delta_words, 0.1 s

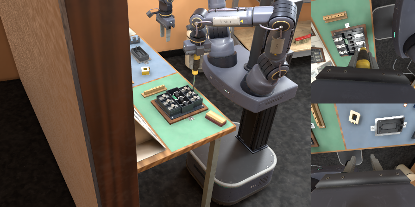R 46 887 1599, 0 100 0, -48 0 88, 45. L 173 849 1273, 0 100 -1, 97 0 24, 29. Base. Camera 1915, 0 64 77, 100 0 0

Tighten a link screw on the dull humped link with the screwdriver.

R right 0 L right 0 ccw 26 close 29
